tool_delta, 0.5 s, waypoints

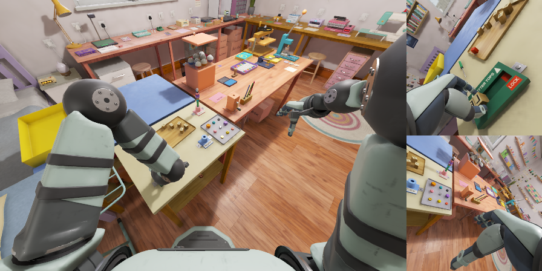R 294 347 348, 0 100 0, 0 0 100, 81, tips 13 -10 103, 18 89 104, 3 90 105, -11 90 102. L -185 583 260, -1 100 -1, 69 0 -72, 15, tips 13 -20 104, 13 -58 106, 6 -38 53, -9 -36 47. Camera 617, 0 77 64, 100 0 0

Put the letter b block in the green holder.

R499500500500500500500 L500500491500500500506t500504500i500495499m499501508r500502506
